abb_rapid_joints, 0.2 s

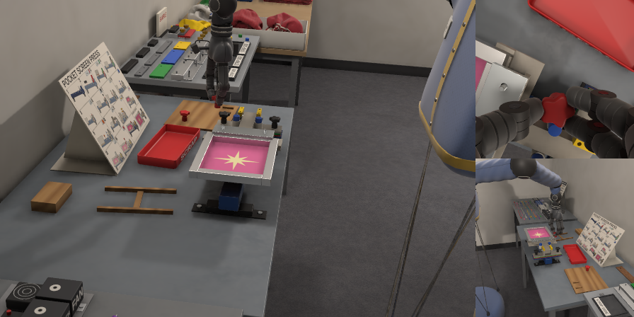R joints 111 53 -122 113 -71 4 -143, 689 -362 200, 1 0 -100, 34 -94 0, 19, tips 0 -22 176, 15 20 178, -15 20 178. Torso joints 782. Base. Camera 487 1346 801, 7 -90 -42, -99 -10 5
MoveAbsJ [110.6,53.1,-122.3,113.3,-70.7,4.4,-142.5], vmax, fine, tool0;
g_MoveTo 19.4;
Set_thumb [0.0,-21.9,175.9];
Set_index [15.2,19.9,177.9];
Set_middle [-15.2,20.0,178.0];
Set_torso [781.6];
Set_base [0.0,0.0,0.0];

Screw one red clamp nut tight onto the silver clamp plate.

MoveAbsJ [111.3,50.4,-121.1,116.7,-70.8,5.7,-146.1], vmax, fine, tool0;
g_MoveTo 4.8;
Set_thumb [0.0,-4.6,168.5];
Set_index [15.2,5.1,172.0];
Set_middle [-15.2,5.2,172.9];
